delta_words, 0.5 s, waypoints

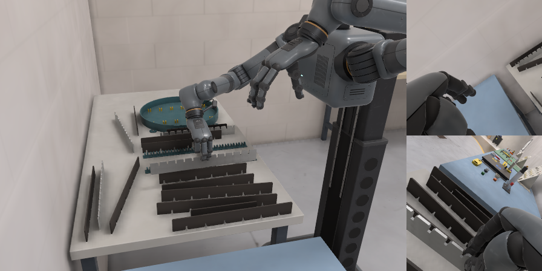R 4 613 1094, 2 100 -4, 28 -5 -96, 0, tips 16 41 123, 24 55 125, 6 55 125, -13 42 57. L 167 271 758, 0 100 -1, 95 0 32, 96, tips 17 13 122, 29 -106 123, 6 -107 125, -18 -107 121. Base. Camera 725, 0 44 90, 100 0 0

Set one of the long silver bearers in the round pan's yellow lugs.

R left 32 up 6 away 182 tipnear 1 cw 26t504527487i499484493m500488493r500499500 L right 1 B500500500
